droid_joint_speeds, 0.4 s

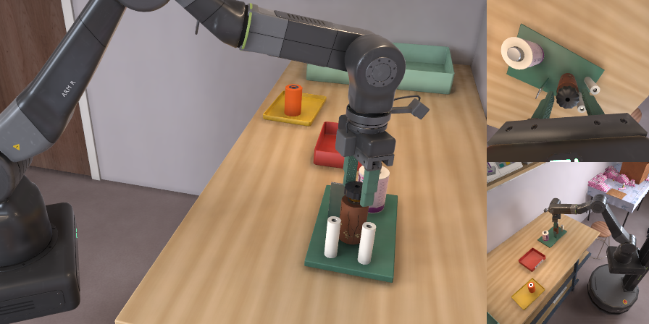R joints 14 50 52 0 77 167, 665 -223 904, 0 0 -100, -3 -100 0, 55. Torso joints 362. Base. Camera 253 -861 1372, 26 83 -49, 95 -30 0

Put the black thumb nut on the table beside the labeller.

[0.00, 0.00, -0.01, 0.01, 0.01, 0.00, 0.99, 0.000, 0.000, 0.000, 0.000]
